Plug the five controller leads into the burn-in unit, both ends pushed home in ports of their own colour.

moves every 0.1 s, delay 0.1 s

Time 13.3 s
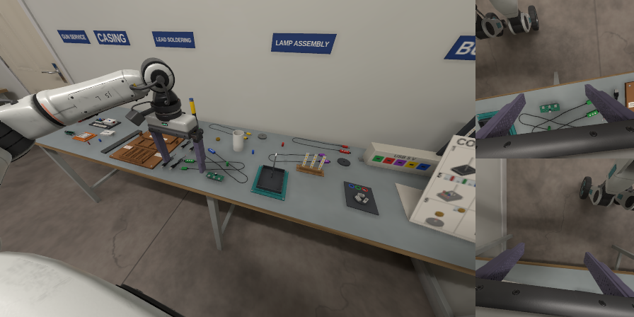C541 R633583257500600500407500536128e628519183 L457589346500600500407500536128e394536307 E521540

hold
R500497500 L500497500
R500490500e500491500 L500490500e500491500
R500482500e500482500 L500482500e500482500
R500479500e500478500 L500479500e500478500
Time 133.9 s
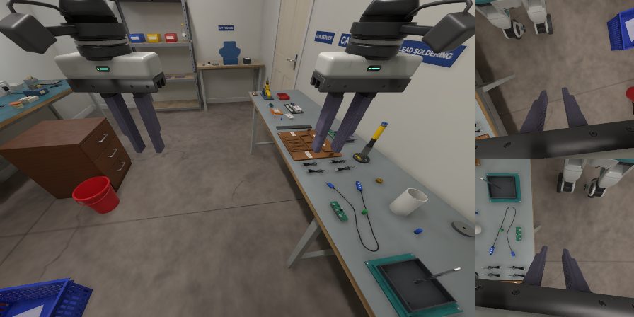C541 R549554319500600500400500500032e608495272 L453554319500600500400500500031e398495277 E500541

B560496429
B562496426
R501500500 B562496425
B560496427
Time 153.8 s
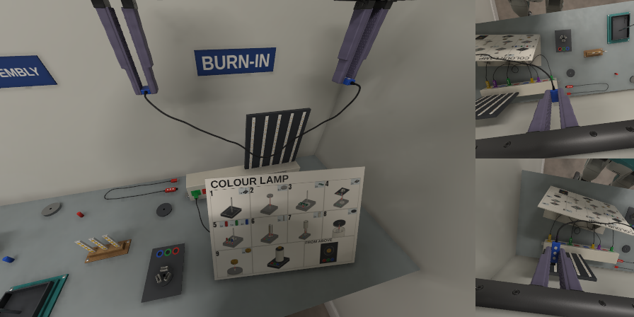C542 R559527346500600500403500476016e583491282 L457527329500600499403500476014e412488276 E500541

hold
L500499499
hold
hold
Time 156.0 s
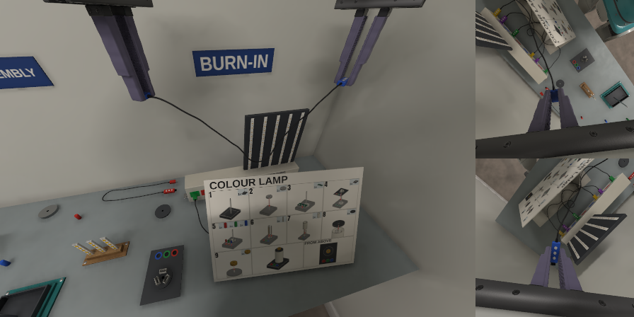C541 R563531351500600500432500573016e582493284 L456532328500600500474500403014e411485273 E500541

R490546504 L516546504e498509508
R488554503 L518555505500500499500e499513512
R487559504 L519559506e502515515
R487561504500498501500 L520560505500501499500
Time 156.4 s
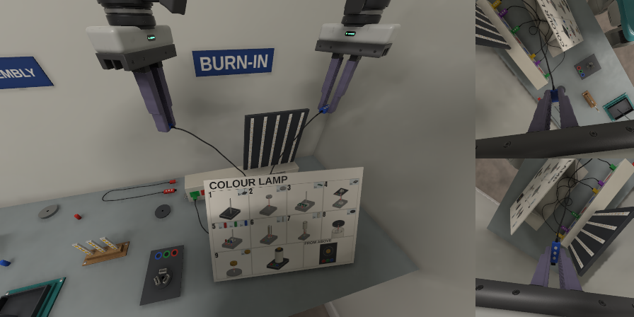C542 R559553352501600500435501576016e589500286 L463553330500600500477500403014e411490278 E500541

R486559503501496501500 L521559505500504500500
R485556503501489500500e503519509 L521557506501512500500
R483553502500479500500e497519511 L521553506501521499500
R481549500500468500500e496521511 L521549507500531499500
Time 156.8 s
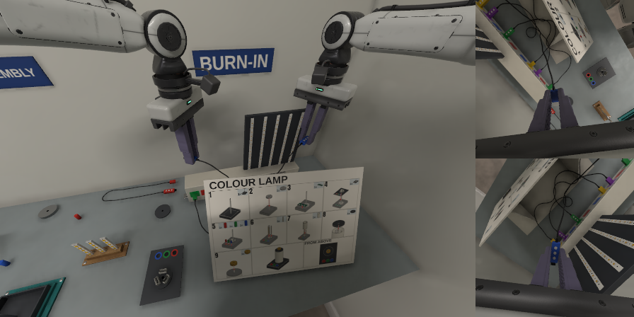C542 R553579354500600500426500567016e590509290 L472579332499600500465500407014e415500287 E500541

R480545500500460500500e494522511 L522546508500540499500
R480543499500456500500e493523511 L522544508501544500500
R481543499500457501500e493523510 L520541508501543500500
R484543499500464501500 L517534506500536500500
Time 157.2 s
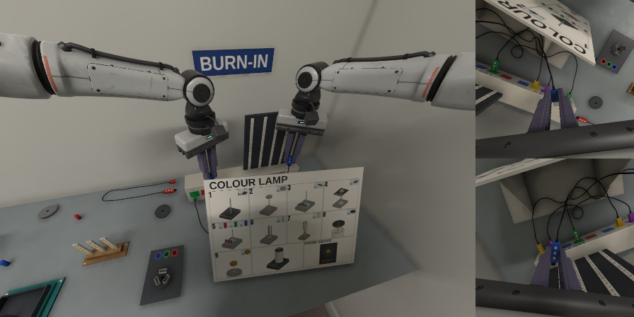C542 R545596354501600500402501521016e588516294 L480597335500600500423500436014e421510294 E500541

R488544499501472500500 L513525505500528499500
R493544499501483500500 L508515503501517499500
R497542499500493500500 L504507501501507500500
R499535499500498500500e495515503
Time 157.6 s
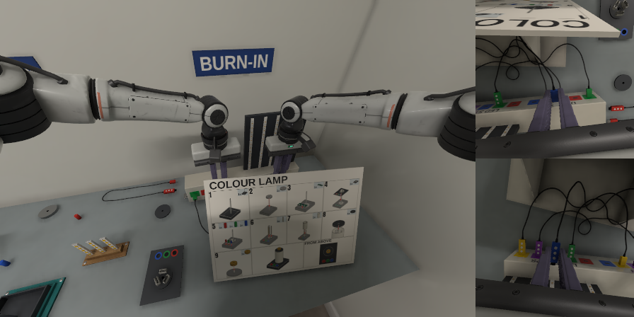C542 R540616353500600500402500478016e586527297 L486609337500600500403500474014e426519298 E500541

R500527499 Le502498500
R500517500 L499499500500500500500
R501509500
hold
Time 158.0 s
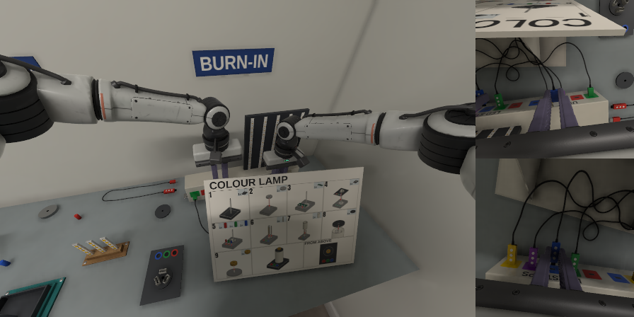C542 R539629353500600500403500476016e583533299 L487609337500600500403500476014e427518298 E500541

R500501500
hold
hold
R499500503
R497500506
